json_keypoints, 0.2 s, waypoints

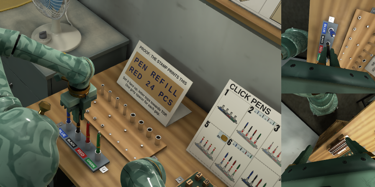R 349 6 244, 0 0 -100, 0 100 0, 110. L 269 501 121, -1 1 -100, 87 50 0, 11. Base. Camera 166 -478 1159, 22 70 -68, 97 -21 10
{"right": {"points": [348.5, 6.0, 363.8, 348.5, -59.0, 243.7, 348.6, 71.0, 243.8]}, "left": {"points": [270.2, 500.1, 241.1, 282.7, 508.7, 121.1, 256.0, 493.3, 121.2]}, "base": [0.0, 0.0, 0.000]}

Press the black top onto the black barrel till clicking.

{"right": {"points": [348.5, 6.3, 363.6, 348.6, -58.7, 243.5, 348.6, 71.3, 243.6]}, "left": {"points": [269.8, 499.7, 230.8, 277.6, 505.4, 110.8, 260.3, 495.4, 110.8]}, "base": [-0.1, 0.0, 0.000]}
